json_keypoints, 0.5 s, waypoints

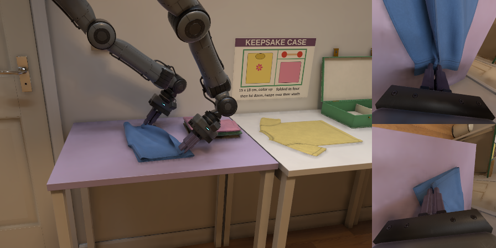R 365 -116 25, -64 32 -70, -62 32 72, 4. L 413 176 28, -53 27 -80, -72 35 60, 9. Base. Camera -261 -843 455, 62 71 -33, 76 -66 1
{"right": {"points": [441.8, -154.7, 108.8, 372.5, -119.8, 16.5, 357.4, -112.1, 33.9]}, "left": {"points": [477.3, 143.4, 124.2, 402.8, 181.3, 36.9, 423.5, 171.1, 19.6]}, "base": [0.0, 0.0, 0.000]}

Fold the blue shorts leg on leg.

{"right": {"points": [440.1, -154.7, 114.2, 379.2, -123.6, 13.7, 353.7, -110.9, 40.7]}, "left": {"points": [482.5, 141.7, 126.3, 408.2, 178.8, 38.0, 432.8, 166.2, 18.5]}, "base": [0.1, -0.1, 0.000]}
